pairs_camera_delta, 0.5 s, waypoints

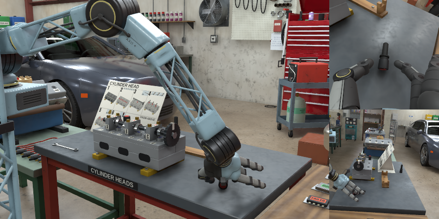R 200 237 1202, 17 50 85, 99 -6 -16, 56, tips 0 -41 176, 30 123 159, 0 38 178, -30 125 157. Camera 524, 0 -98 -21

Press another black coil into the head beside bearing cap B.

position x=+0 y=+2 z=+0 rotation rx=+1.3 ry=+0.0 rz=-0.3 grip=-1 thumb thumb_x=+0 thumb_y=+0 thumb_z=+0 index index_x=+0 index_y=+2 index_z=-3 middle middle_x=+0 middle_y=+0 middle_z=+0 ring ring_x=+0 ring_y=+0 ring_z=+0
